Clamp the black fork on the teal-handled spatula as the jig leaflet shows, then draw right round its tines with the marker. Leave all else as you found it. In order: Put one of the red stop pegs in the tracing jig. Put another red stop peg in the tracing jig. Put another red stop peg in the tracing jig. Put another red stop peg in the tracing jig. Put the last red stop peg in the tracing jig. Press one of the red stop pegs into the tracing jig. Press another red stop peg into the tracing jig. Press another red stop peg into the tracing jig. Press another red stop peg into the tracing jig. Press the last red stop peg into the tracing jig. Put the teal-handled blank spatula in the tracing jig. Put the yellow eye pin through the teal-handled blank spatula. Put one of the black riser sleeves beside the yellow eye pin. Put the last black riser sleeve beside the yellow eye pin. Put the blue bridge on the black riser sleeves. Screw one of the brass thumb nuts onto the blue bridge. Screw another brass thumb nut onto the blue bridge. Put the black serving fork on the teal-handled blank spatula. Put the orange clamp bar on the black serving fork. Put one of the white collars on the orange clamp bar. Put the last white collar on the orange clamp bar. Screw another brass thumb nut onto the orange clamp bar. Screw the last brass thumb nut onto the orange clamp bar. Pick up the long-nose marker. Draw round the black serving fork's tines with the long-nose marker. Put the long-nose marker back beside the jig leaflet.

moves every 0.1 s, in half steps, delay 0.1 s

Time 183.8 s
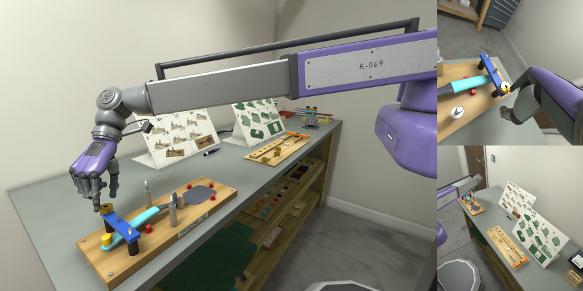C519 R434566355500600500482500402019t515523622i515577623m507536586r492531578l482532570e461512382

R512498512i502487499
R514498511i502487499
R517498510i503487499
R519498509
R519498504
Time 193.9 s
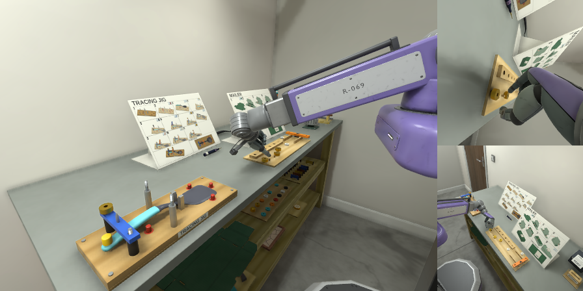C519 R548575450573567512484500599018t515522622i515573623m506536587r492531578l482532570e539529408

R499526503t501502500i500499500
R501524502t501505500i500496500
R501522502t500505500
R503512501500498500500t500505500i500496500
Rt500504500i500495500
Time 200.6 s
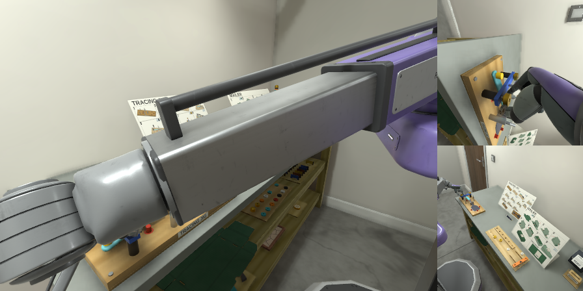C519 R456566332539566564414501551009t514526622i515567623m507532573r492529567l483530558e483524299

Rt500495500i500505500m500500501r499500500l500500501
Rm500501503r500500503l499501504
R503496503495500502500t501498500m500500507l500500505
R511492506472500517500t501501500m500502509r500500503l500501509
R520490511448500532500r500501503
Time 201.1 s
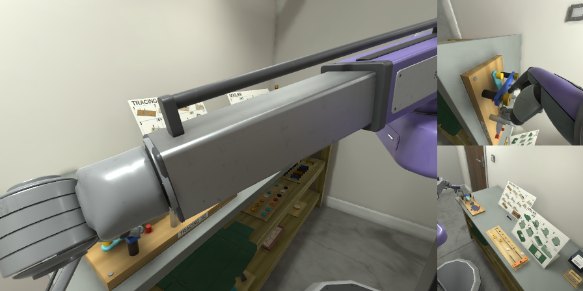C519 R456566332538569561414501551016t515522622i515572623m507533578r492529570l482531562e484523299

R524488515436500539500m499503505r499501503l500501506
R525488517435500540500m499501503r499501503
R524492515434500538500m500501503r499501503
R524492514437500536500m500501503r500501503l501501502
R530494504460500524500r500501503l501501502
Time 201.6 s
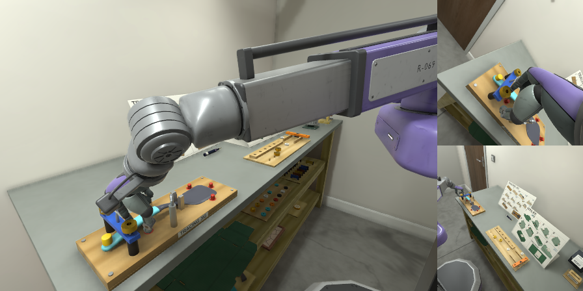C519 R460565333508599511414501551017t515523622i515574623m506535585r491531576l481531569e504511323

R533496490i500497500
R524500474i500496500
R513500466500500500500
R495500463i501494500
R475500463i501495500
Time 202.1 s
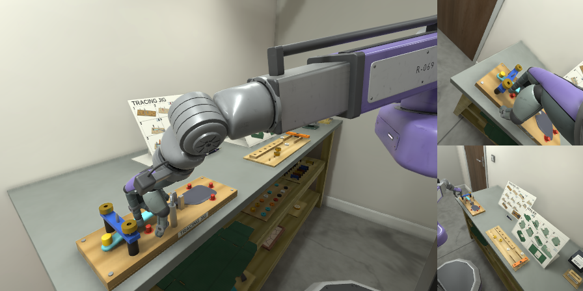C519 R466565329500600500415500552015t515523622i515570623m506536587r492531578l482532571e515510328

R464500483500498500500
R464498503i500502500
R472498521i500504500
R482498534i500508501
R501498541i499510501
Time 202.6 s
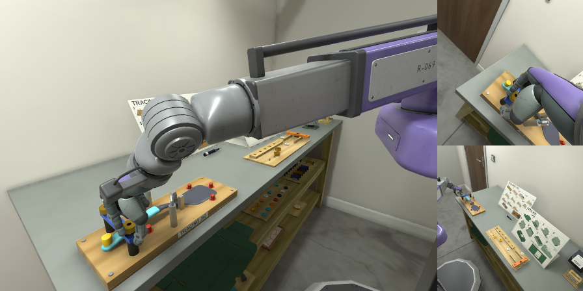C519 R458565327500600499414500551012t515523622i517564622m506536587r491531578l482532571e507510324

R517498543i498511501
R533500529
R539500509i498500499
R535500489i499498500
R526500475i500495500
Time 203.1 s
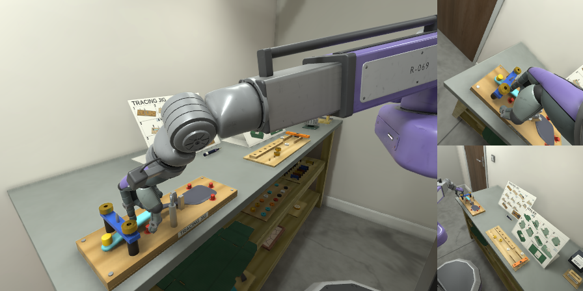C519 R463565333500600500414500551019t515523622i514577623m506536587r491531578l482532571e512510331

R511498467i501494500
R495498463i502491500
R475500463i502492499
R462500478
R464500503i500502500
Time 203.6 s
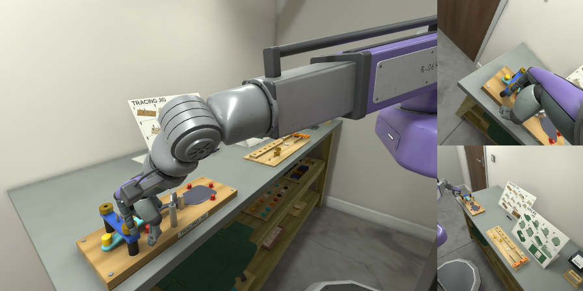C519 R463565325500600500414500552014t515523622i516568622m506536587r491531578l482532571e513510324

R470498522i500504501
R484498533i499506501
R500498539i498509501
R518498540i497508500
R533498529i498502500
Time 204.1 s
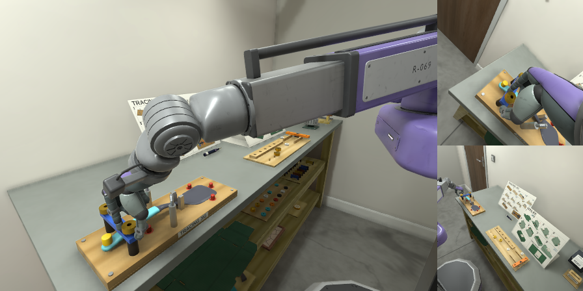C519 R458565331500600500414500551017t515523622i516574623m506536587r491531578l482532571e507510328

R538498507i499499500
R535500491
R526500475i500497500
R514498468i501495500
R495498463i501493500
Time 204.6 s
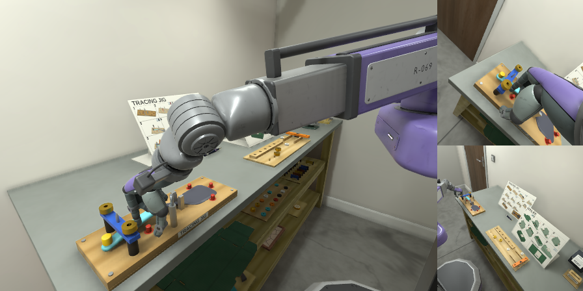C519 R466565331500600500414500552019t515523622i514577623m506536587r491531578l482532571e514510329

R475500463i501493499
R462500479
R461498502i500503500
R470498522i500505501
R482498534i499508501
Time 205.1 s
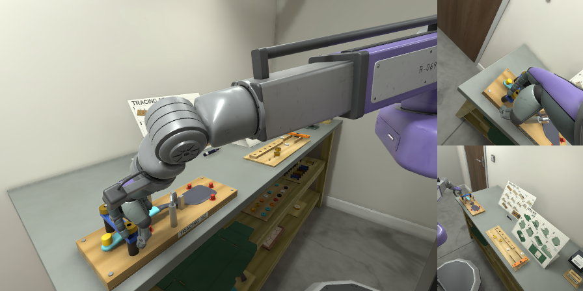C519 R459566325500600500414500551013t515523622i516565622m506536587r491531578l482532571e509511323

R500498539i499510501
R519498542i497509501
R533498529i498503500
R539498509i499499500
R535500489i500497500
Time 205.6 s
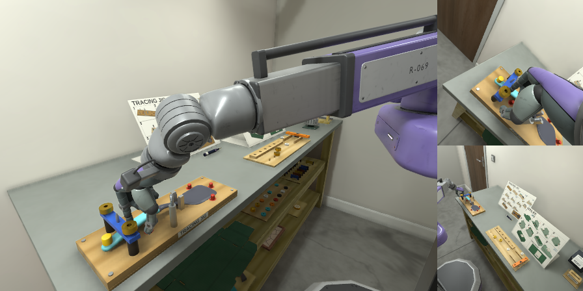C519 R462566333500600500414500551018t515523622i514577623m506536587r491531578l482532571e510511331

R526500475i501496500
R511500467i501494500
R495500463i502493500
R475500463i502493499
R462500478
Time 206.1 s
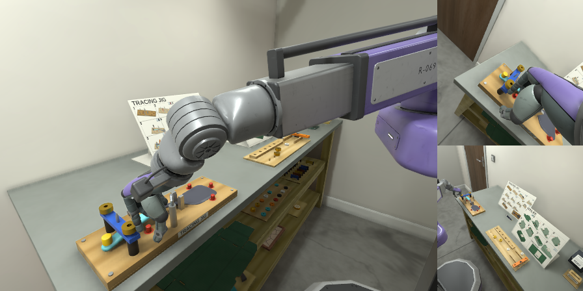C519 R465566327500600500415500552015t515523622i515568623m506536587r491531578l482532571e514511326

R464498503i500502500
R470498522i500504500
R484498533i499505501
R496498537i498508501
R505498531i498509501
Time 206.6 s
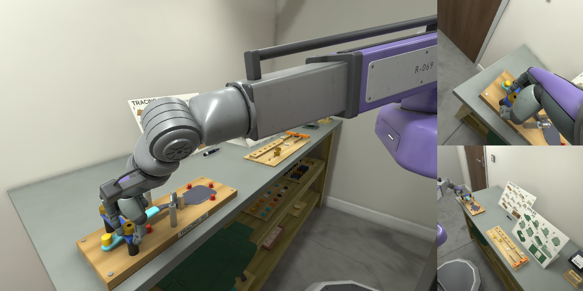C519 R457566328500600500414500550015t515523622i517569623m506536587r491531578l482532571e507511326

R505498517i498503500
Ri498501500
Ri499498500
Ri500497500
hold
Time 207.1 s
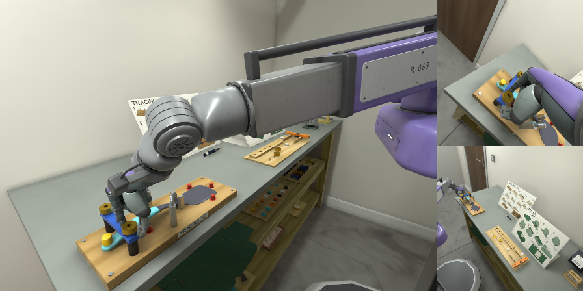C519 R458566332500600500414500551017t515523622i514574623m506536587r491531578l482532571e507511329

hold
R505498502i501498500
R509498505
R511498506
R512498508i500497499
R512498508i500496499
R513498505
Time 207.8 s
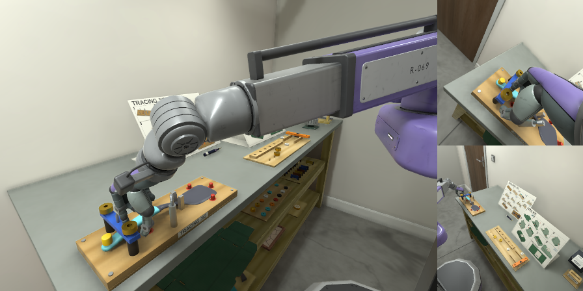C519 R459566333500600500414500551018t515523622i515575623m506536587r491531578l482532571e509511330

R514498502i500495500
R516498502
R515498500i500494500
R514498498i501493499
R513498494i501493499
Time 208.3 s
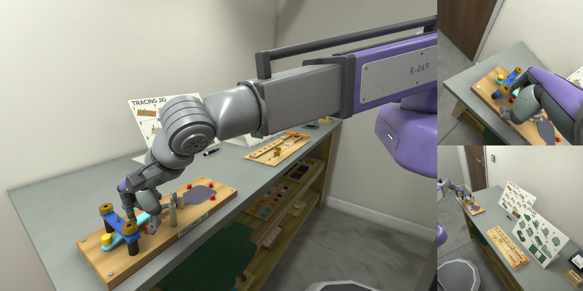C519 R462566333500600500414500551018t515523622i515575623m506536587r491531578l482532571e512511331

R512498493i501493499
R511498491
R510498489i501495500
R508498488
R504498489
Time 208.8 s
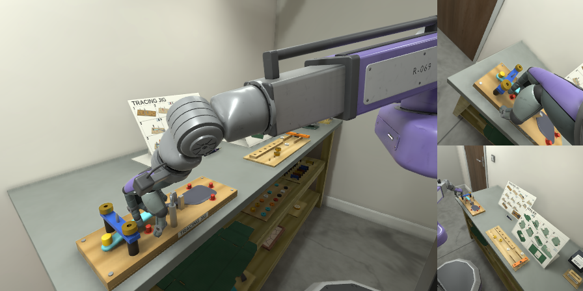C519 R465566332500600500414500551015t515523622i515569622m506536587r491531578l482532571e514511329

R502498490i501500500
R501498488i501502501
R499498487i501503501
R498498490i500504501
R499498492i500504500
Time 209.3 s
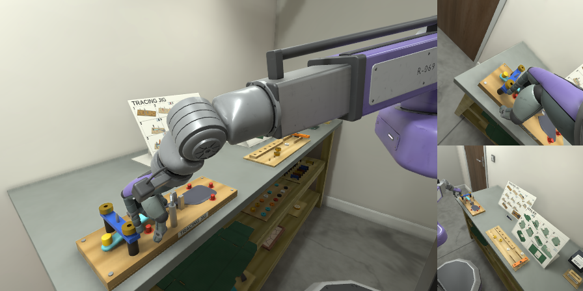C519 R466566328500600500414500551014t515523622i516568623m506536587r491531578l482532571e515511326

R496498491i499504500
R494498492i499504500
R491498495i499504500
R489498496i499505500
R489498496
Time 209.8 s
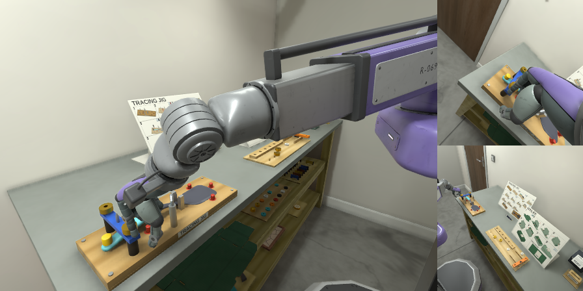C519 R464566326500600500414500551015t515523622i515569623m506536587r491531578l482532571e513511324

R488498499i500507500
R487498501i500508499
R488498503i500509499
R491498504i499510499
hold
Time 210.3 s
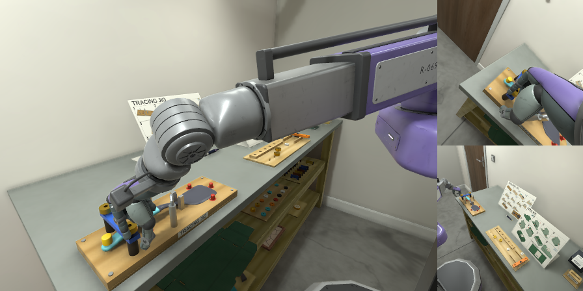C519 R461566325500600500414500551015t515523622i516569623m506536587r491531578l482532571e510511323

Ri499508500
Ri498507500
hold
Ri498506501
Ri498505501
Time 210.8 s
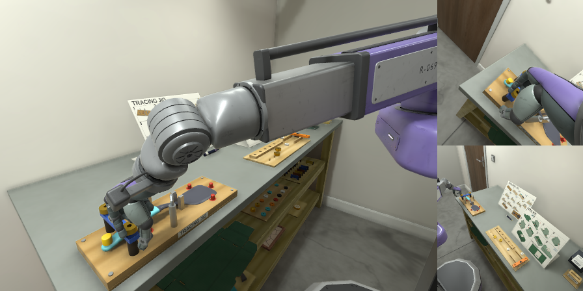C519 R461566325500600500414500551017t515523622i516574622m506536587r491531578l482532571e510511323

R498498505t500502499i499502500m500500499
R489498500t500499500i499500500m500500499
R481498502m500501500
R476498519m500500501
R481500537t500502500i500498500
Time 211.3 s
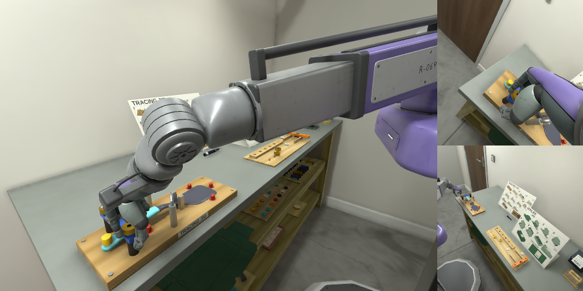C519 R458566325500600500414500551017t515523622i515574623m506536586r491531578l482532571e507511323

R495502539t500505500i500495500
R507502532i500494500
R507500516t500504500i501494500
Rt500504500i501493499m500500499
Rt500504500i500498500
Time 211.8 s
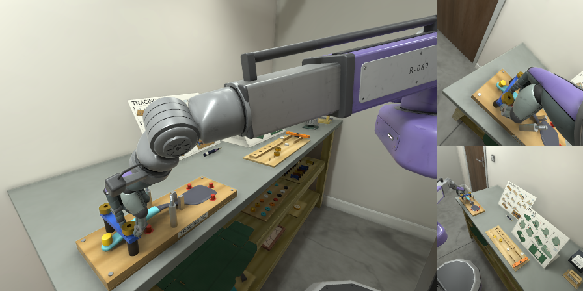C519 R457567332500600500414500551010t515527622i515569623m506536587r491531578l482532571e506511330

Rt500501500
Rt501511496i502488498m500500499r500499498l501500499
Rt503525489i505472491m500498496r500499496l501499497
Rt505536481i508459483l502499496
Rm500498496r500499496l502499496
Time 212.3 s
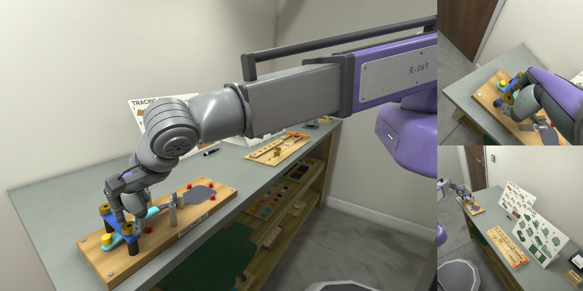C519 R457567332500600500414500551006t515530621i517566623m506536585r492531577l482532569e506512329

R502496499500506500500t505535481m500498496r500499496l502500496
R503496501500520500500t506535481m500498496r500499496l501499496
R501498502500534500500m500499496r500499496l501499496
R501496502500540500500m500499496r500499496l501500496
R503496501500540500500m500499496r500499496l501500497
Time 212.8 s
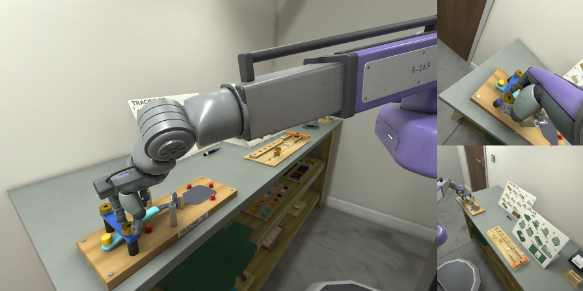C519 R457567332500600500422500562003t515531621i515565623m506533579r492529571l483530563e504512326

R501498502500538500500m500499496r500499496l501500498
R501498502500538500500m501499496r500499496l500500498
R500496500500540500500
R500496500500540500500m500500497r500500497l500501499
R500498500500538500500
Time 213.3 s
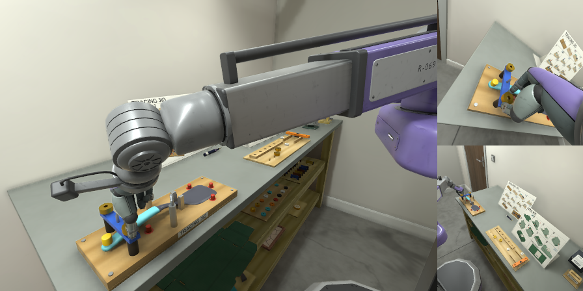C519 R457567332500600500450500586003t516531621i515565623m507532573r492528566l483530558e497512320

R501496502499538498500
R501496502499538498500m500501498r500501498l501500500
R501498502502540499500
R501496502500540500500
R501496502500540500500
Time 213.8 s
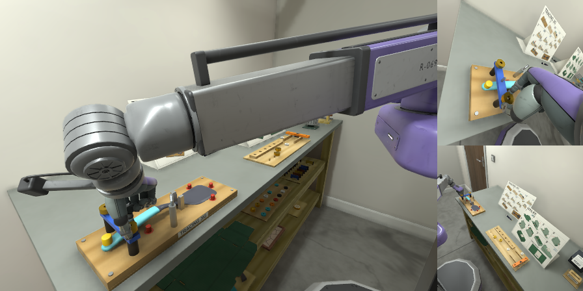C519 R456567332500600500484500599003t515531621i515565623m507533570r492529565l483531557e488512315

R501498502500538500500
R501498502499538498500
R501496502499540498500
R501496502500540500500
R501496502500538500500
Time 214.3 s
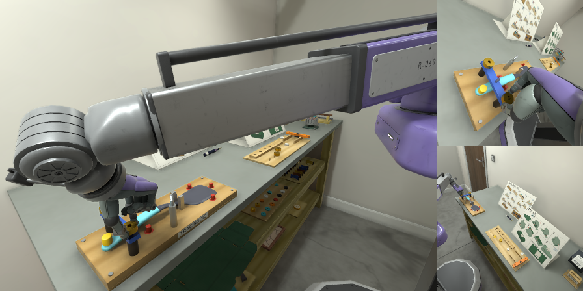C519 R456567332500600500520500598003t515531621i515565623m507533570r493529565l483531557e478512313

R501496502499538498500
R501498502499540498500
R501496502500540500500
R501496502500538500500
R501496502500532500500
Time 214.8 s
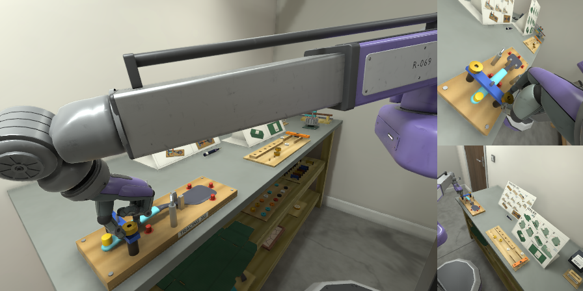C519 R456567332500600500554500584003t515531621i515565623m507533570r493529565l483531557e468513315

R501496502498518501500
hold
hold
R501496502500500500500t503523491i504475493
R501494502t501504499i501496499r500500499
Rt500499500i500501500r500499500
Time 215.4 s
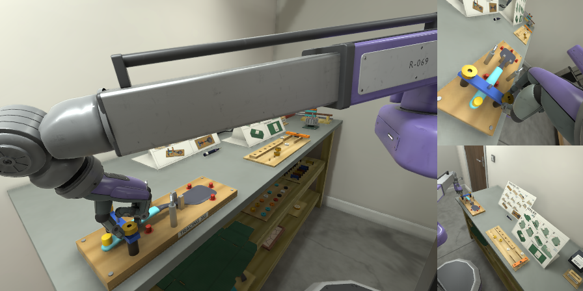C519 R456567332500600500566500575004t515531621i515565623m507533570r493529565l483531557e465512317

R501496502500496500500r499500500
R503496501500478500500t500500499i499500500r500501500
R503496501500458500500t501500499i500501500r500501500
R503498501500442500500t500497499i500503500
R504498500500430500500t500492500i500507500m500501505r499500504l500500506
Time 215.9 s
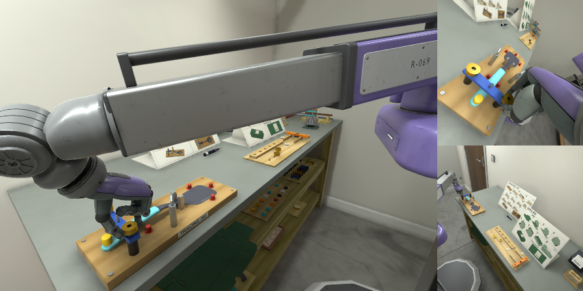C519 R456566332500600500554500584008t515528621i515568623m507533570r493529565l483531557e468512315

R504498500501426502500t500492500i500506500m500501510r499499506l499500505
R503498501499426503500t500496501i500503500m500500510r499499506l499501509
R503500501498426501500m499502509r500500505l500501506
R503500501500426500500t500501501m499503505l500501503
R503500501501426502500t500501500m499503505r500501502l500501502
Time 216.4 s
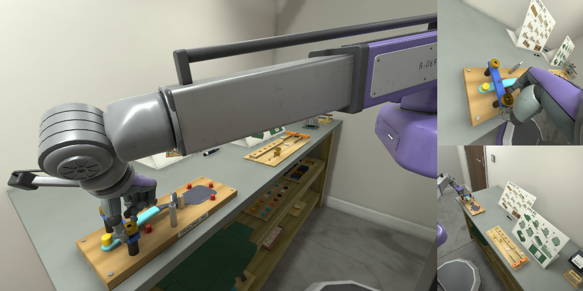C519 R456566332501600499490501600018t515521622i515574623m507534581r492528573l482531565e486512315

R503498501499426503500r500501502l500501502
R503498503499424503500
R503498501499428503500t500502500i500496500m500500502r499502503l500501504
R503498501499434503500t500505500i500493500
R503498501498446501500i500493499
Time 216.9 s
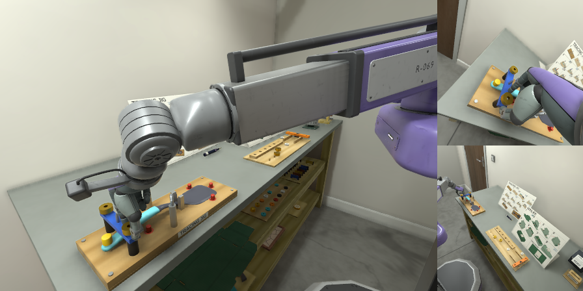C519 R456566332501600500430500571018t515522622i515573623m506536586r492530577l482532568e502512324

R503498501498468501500t500504500i500493499
Rt500504500i500498500
Rt500504500i500503500
Rt500504500
Rt500501500i500499500
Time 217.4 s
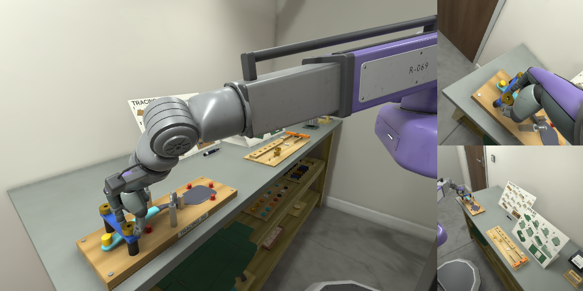C519 R457566332500600500414500551009t515528622i515568623m506536587r491531579l482532570e506511329

Rt501514495i502483497m500499498r500499497l501500499
Rt503528487i505468490m500498496r501499496l501499496
Rt505537480i508460483m500498496
R501498502500502500500m501498496r500499496l502499496
R501500502500516500500t506537480i507460482m501498496r500499496l502500496
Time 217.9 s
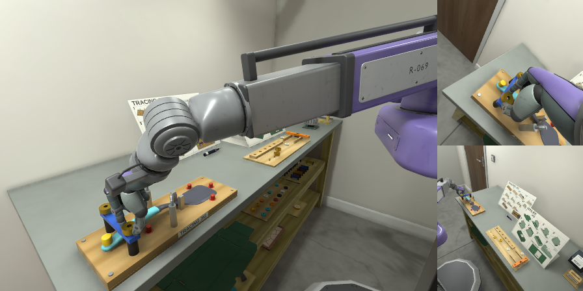C519 R457566332500600500414500551004t515531621i516565623m506535584r492531576l482532567e506511330

R503500501500530500500m501498496r500499496l501500496
R503500501500538500500m500499496r500499496l501499496
R501500502500540500500m500499496r500499496l500499496
R501500502502540499500m500499496r500499496l500500496
R501500502502540499500m500499496r500499496
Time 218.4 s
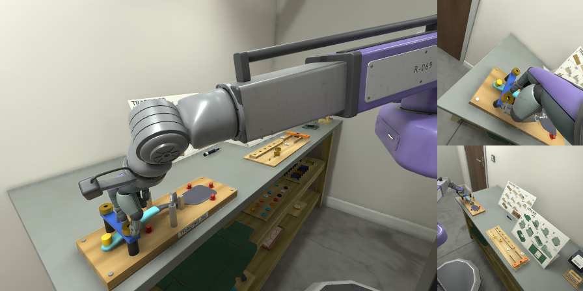C519 R456567332500600499430500571003t515531622i515565623m507533578r492529570l484531561e502512324

R501500502500540500500m500499496r500499496l500500498
R501498502500540500500
R501498502500540500500m500500497r500500497
R501500502500540500500
R501500502499540498500
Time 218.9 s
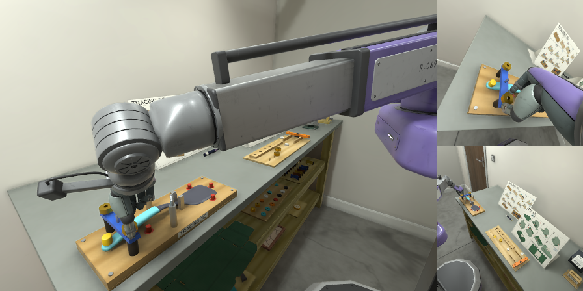C519 R456567332499600500460500592002t515531622i515565623m507531573r492528566l483531557e494512318

R501498502499540498500i508461483m500501498r500501498
R501500502500540500500
R501500502500538500500
R501498502502538499500
R501500502501540497500
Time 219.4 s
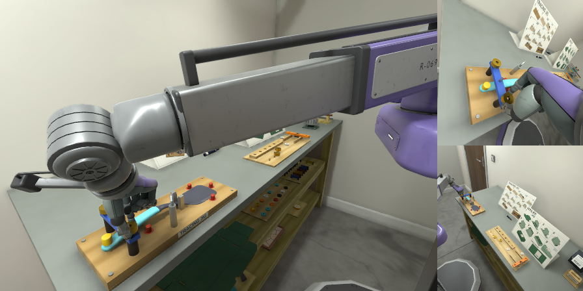C519 R456567332499600500496500600003t514531622i515565623m507533570r492529565l483531557e485512314

R501500502499540498500
R501498502500540500500
R501498502500538500500
R501500502500538500500
R501500502500540500500
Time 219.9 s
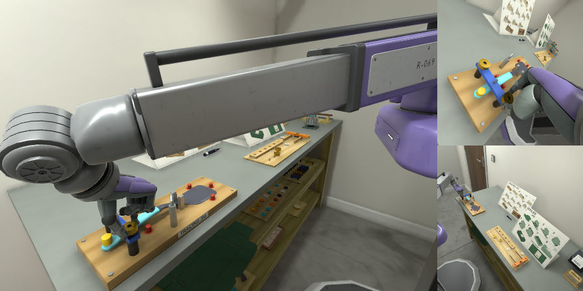C519 R456567332500600500532500595003t514531622i515565623m507533570r492529564l483531557e475512313

R501498502500540500500
R502498504499538498500
R502498504499536498500
R501498502500522500500
hold
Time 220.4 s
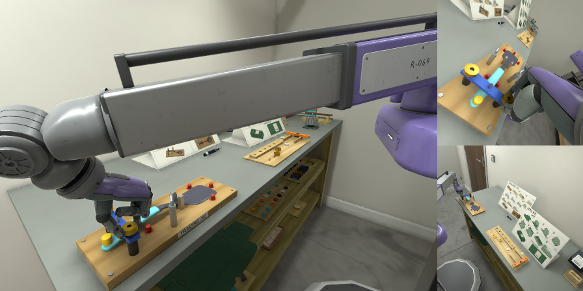C519 R456567332500600500564500577003t514531622i515565623m507533570r492529564l483531557e465512316

Rt509538479r500500498
hold
Rt506530486i505470489r500500499
Rt501511497i501489498
R502496504t499500500i499500500r500500501
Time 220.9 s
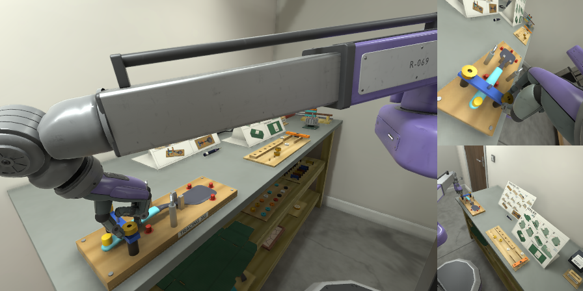C519 R456567332500600500566500575003t515531622i516565623m507533570r492529564l483531557e465512317

Rt499499500i499500500
R501498502500498500500i500501500
R502498499500480500500t500500499i500501500r500500499
R503498501498458501500t501499499i500503500
R503498501500440500500t501493499i500507500m500500504r499500503l500500502
